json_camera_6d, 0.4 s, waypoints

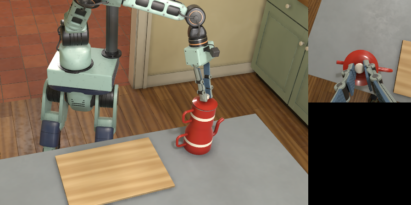R 182 -30 1494, 18 91 37, -65 39 -65, 20. Camera 1094, 7 -80 -59
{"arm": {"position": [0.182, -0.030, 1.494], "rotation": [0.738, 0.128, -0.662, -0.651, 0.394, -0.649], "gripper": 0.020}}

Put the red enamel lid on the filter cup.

{"arm": {"position": [0.180, -0.029, 1.495], "rotation": [0.732, 0.111, -0.672, -0.651, 0.403, -0.643], "gripper": 0.000}}
